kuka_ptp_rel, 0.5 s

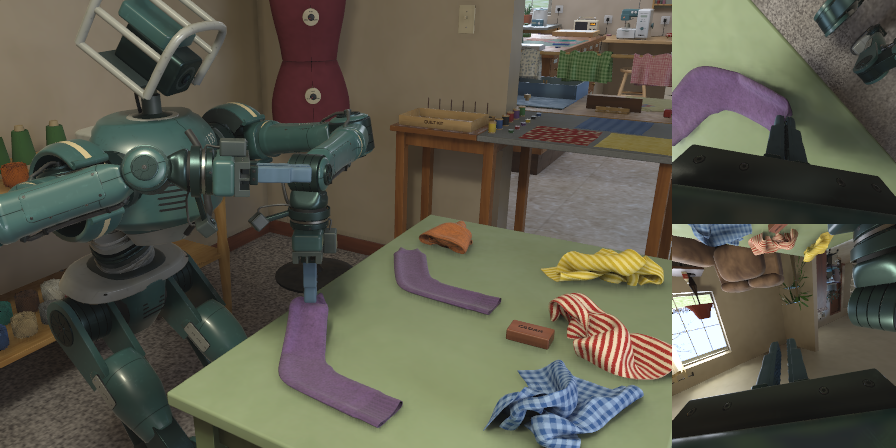R joints 104 72 -84 119 -100 20 -163, 521 -174 1112, 75 66 -8, -66 74 -10, 10. L joints 99 3 -92 78 -82 86 -74, 459 -77 866, 4 -7 -100, -51 86 -8, 2. Torso joints 244. Base. Camera 1036 -873 1362, -51 78 -35, 84 54 -2

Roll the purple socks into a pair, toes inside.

R: PTP_REL {A1 0.01, A2 0.01, A3 0.02, A4 0.04, A5 -0.08, A6 0.02, A7 0.08}
L: PTP_REL {A1 4.59, A2 2.10, A3 3.36, A4 -5.86, A5 1.92, A6 4.67, A7 -10.68}
L: GRIP(4.9)
